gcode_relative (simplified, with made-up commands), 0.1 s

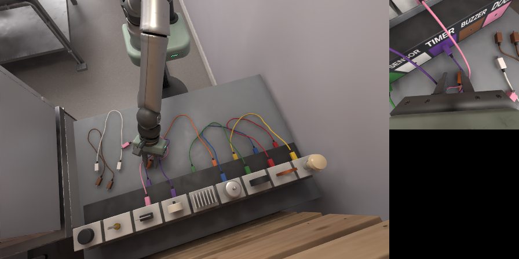R 672 -113 34, 47 -25 -85, -47 -88 0, 30. Camera 873 6 804, -35 10 -93, 29 96 0

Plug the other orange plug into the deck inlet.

G91 G1 X-1.1 Y-1.8 Z-0.9 A0.0 B-0.2 C-1.6 S30.0
